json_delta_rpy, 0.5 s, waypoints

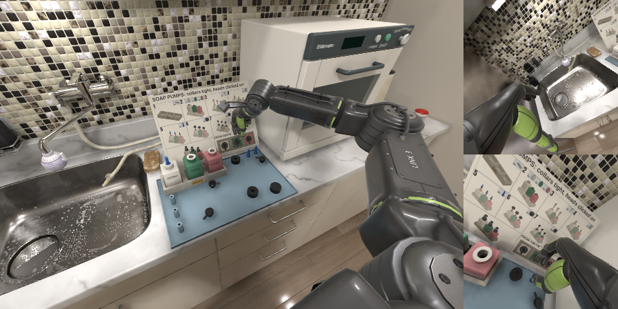R 595 -337 998, 1 1 -100, 99 -14 0, 24, tips 15 27 124, 24 66 125, 7 66 125, -10 40 66, -21 40 59. L 363 421 1269, 0 0 -100, -100 0 0, 96, tips 15 12 123, 21 -106 124, 4 -106 125, -13 -107 122, -28 -104 102. Base. Head -28 41. Camera 96 -39 1401, 66 -35 -66, -47 -88 0

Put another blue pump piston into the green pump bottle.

{"right": {"position": {"x": 0.4, "y": -59.1, "z": -67.3}, "rotation": {"roll": -0.3, "pitch": 0.5, "yaw": 0.1}, "thumb": {"thumb_x": 0.1, "thumb_y": -0.1, "thumb_z": 0.0}, "index": {"index_x": 0.0, "index_y": 0.1, "index_z": 0.0}, "middle": {"middle_x": 0.0, "middle_y": 0.1, "middle_z": 0.0}, "little": {"little_x": 0.2, "little_y": 0.0, "little_z": 0.2}}, "left": {"position": {"x": 0.3, "y": -0.4, "z": 0.1}, "rotation": {"roll": 0.0, "pitch": 0.1, "yaw": 0.0}}}
